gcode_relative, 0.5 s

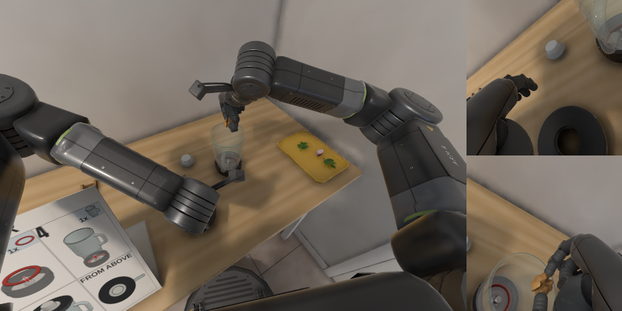R 477 -72 206, 0 0 -100, 99 17 0, 12, tips 17 27 106, 18 64 108, 6 45 64, -10 42 57, -22 41 52. L 309 59 81, 0 0 -100, -91 -42 0, 96, tips 15 28 113, 21 -122 114, 4 -122 115, -13 -122 111, -28 -117 92. Base. Head -10 49. Camera 73 -14 541, 64 -11 -76, -17 -99 0

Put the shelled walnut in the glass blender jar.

T1 G91 G1 X2.6 Y6.6 Z-40.2 A0.6 B0.0 C0.0 S8.6
T2 G91 G1 X0.0 Y0.0 Z0.0 A0.0 B0.0 C0.0 S95.5
